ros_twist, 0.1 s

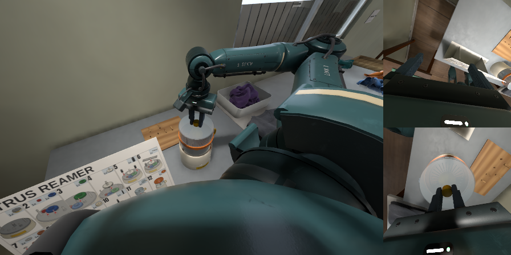R 321 -287 1048, 0 0 -100, 90 44 0, 23. L 505 314 1252, 0 0 -100, 0 -100 0, 110. Base. Head -42 48. Camera 88 -53 1385, 50 -45 -74, -67 -74 0

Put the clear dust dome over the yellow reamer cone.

right_twist: {linear: {x: -0.001, y: -0.011, z: 0.004}, angular: {x: 0.00, y: 0.00, z: 0.00}}
right_gripper: {position: 0.000}
left_twist: {linear: {x: 0.000, y: 0.000, z: 0.000}, angular: {x: 0.00, y: 0.00, z: 0.00}}
left_gripper: {position: 0.110}
cmd_vel: {linear: {x: 0.000, y: 0.000}, angular: {z: 0.00}}
head: {pan: 0.00, tilt: 0.00}
